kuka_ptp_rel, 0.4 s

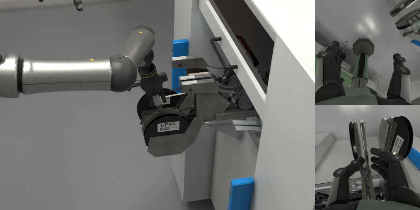R joints 80 49 -89 76 -71 -18 71, 650 -388 918, 25 -11 -96, 70 71 10, 13, tips 0 -16 144, 23 16 146, 0 16 146, -23 16 146. L joints 139 -14 -128 61 -73 64 -112, 557 -62 1270, 0 0 -100, 0 -100 0, 126, tips 0 76 145, 23 -74 147, 0 -74 147, -23 -74 147. Torso joints 795. Camera -589 -1221 2053, 66 45 -61, 56 -83 0

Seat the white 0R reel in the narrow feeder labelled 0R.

R: PTP_REL {A1 -2.12, A2 -1.97, A3 -0.77, A4 -4.38, A5 2.74, A6 0.32, A7 -3.06}
R: GRIP(0.1)
R: SET_thumb({thumb_x 0.0, thumb_y 3.9, thumb_z -1.1})
R: SET_index({index_x 0.0, index_y -2.4, index_z -0.6})
R: SET_middle({middle_x 0.0, middle_y -2.4, middle_z -0.6})
R: SET_ring({ring_x 0.0, ring_y -2.4, ring_z -0.6})
